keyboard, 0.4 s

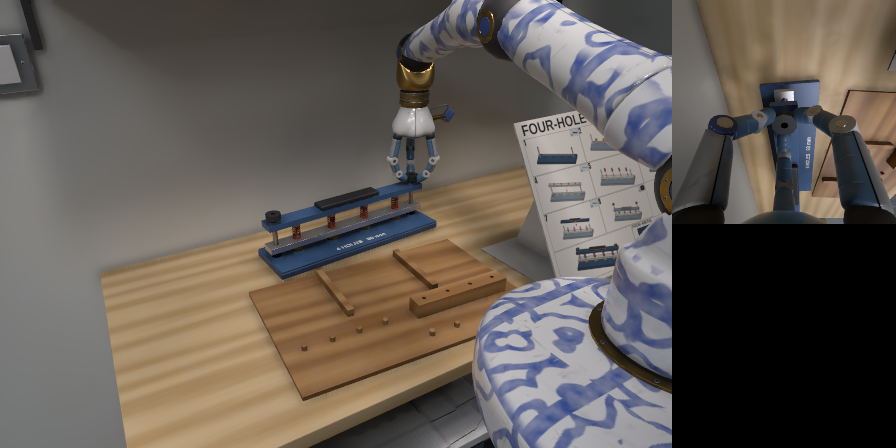R 151 376 992, 0 100 1, -5 1 -100, 24, tips 0 -20 146, 18 10 146, -17 10 146. Base. Camera 488, -2 44 90, 100 4 0

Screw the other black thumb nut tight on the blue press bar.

> a1 e21 x16 thumb 0 1 -1 index -3 -2 -2 middle 4 -2 -3
